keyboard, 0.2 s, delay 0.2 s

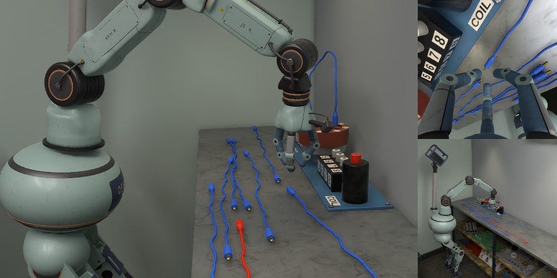R 183 348 1077, -2 99 14, -99 1 -17, 26, tips 0 -21 147, 18 10 147, -18 10 147. Base. Camera 432, -1 25 97, 100 5 0

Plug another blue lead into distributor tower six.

-
